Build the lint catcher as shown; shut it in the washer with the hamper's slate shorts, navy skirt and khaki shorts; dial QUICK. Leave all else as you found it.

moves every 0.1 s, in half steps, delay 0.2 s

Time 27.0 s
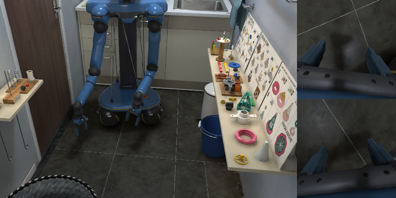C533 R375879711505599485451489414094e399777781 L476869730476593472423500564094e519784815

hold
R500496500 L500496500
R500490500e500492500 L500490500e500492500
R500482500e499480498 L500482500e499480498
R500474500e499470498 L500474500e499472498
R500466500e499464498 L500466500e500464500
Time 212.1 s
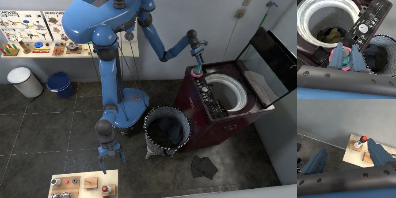C557 R472725290520577439417480448094e454739380 L620728484548569446424502434027e551755526

R494500502 L500494500499500498500
R471498508498506501500 L500468500496500495500
R444498516498512501500 L501442502491500493500
R433498520498512501500 L503440514490496491500
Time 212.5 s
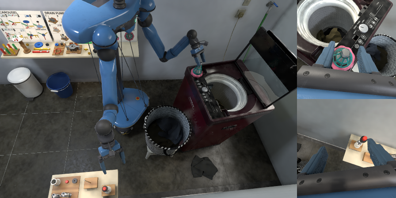C557 R472725290520577439417480448094e454739380 L620727484548569446425502434053e551755526

R431500521498512501500 L505450532492490490505
R432500518498514501500 L510466562497484491500
R435500519498514501500 L513482589499478492509
R435498521496512501500 L515490601502476493500
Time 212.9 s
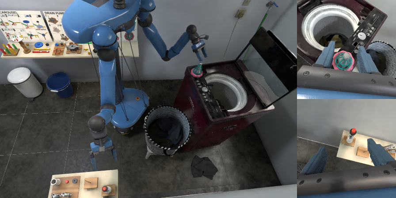C557 R460725293515576436413479455094e448742382 L621717486554563444426503433053e556752527

R433498520496512501500 L515492605504474492504
R432500518498512501500 L513494606504472492500
R432500518498514501500 L513494606502472493504
R433498520498514501500 L513494606502474493500
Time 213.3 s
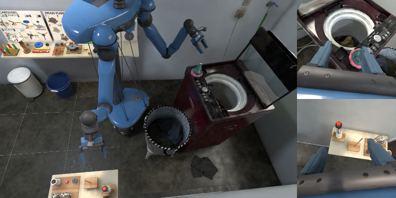C557 R443725298507574433409478465094e442745385 L624713508568559456441508420066e556753536

R433498520498512501500 L513494608504472492504
R435498519496512501500 L513494608504472492500
R435500519496514501500 L509494607502472495504
R433500522498514501500 L502494606502472495500
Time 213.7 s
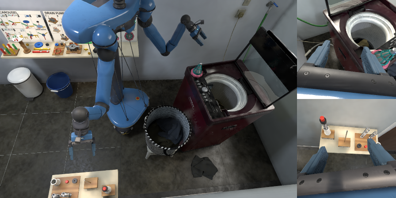C557 R428724303501573432406477475094e436747388 L627711532578555472459512409074e554754545

R435500526498514501500 L495494604502472495503
R437500527498514501500 L485498601503472497500
R439500531498514501500 L479500601504470499500
R440500534498514501500 L472500599504470499500
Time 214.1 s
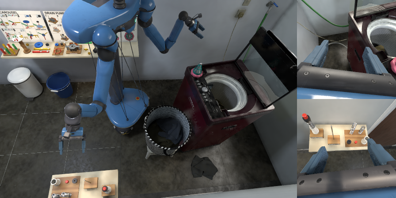C557 R414724308493571430404476485094e430749392 L628710556585552490480514403081e551754554

R443502537498514501500 L462500596504470499504
R447502541498514501500 L455502595503470501500
R447502542498514501500 L449502595503470501500
R446504545499514503500 L447504596503470501500
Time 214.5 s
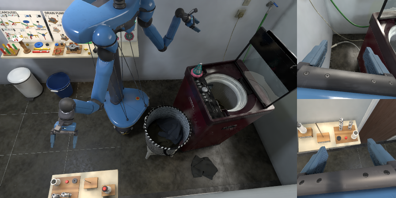C557 R401725315485570430403476496094e426751396 L621710578585551510502517401085e547755560

R447504547499514503500 L445504594501470504504
R449502546498514501500 L444504592501470504500
R449502546498514501500 L444504592503468503500
R449502546498514501500 L444504592503468503500
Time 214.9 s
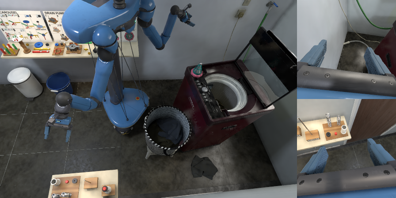C557 R389725325477569431403475507094e422753402 L610711599580552530524518405089e542756567

R449502546500514500500 L444502592503470503504
R449504546500514500500 L444502592503470501500
R449502546499514503500 L448504587503472501500
R449502546499514503500 L468502552501482502500
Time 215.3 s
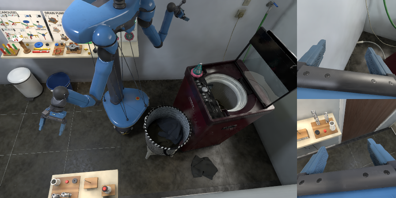C557 R377726336470568433405475517094e418755408 L597712620570553548545521413093e537756573

R452502543498514501500 L489500517
R471502525
R492502507500504500500
R500500500
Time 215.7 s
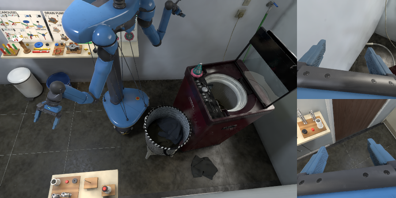C557 R366726346462567436407474527094e415756413 L590712632562553558556521420093e535755576

hold
hold
B498496496
B496488489
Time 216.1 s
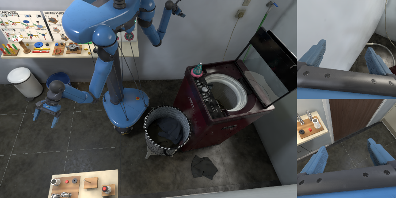C557 R365727347461567436408474529094e415757413 L590712632562553558556522420093e535755576

B492479481
B489472473
B487466467
B485462463
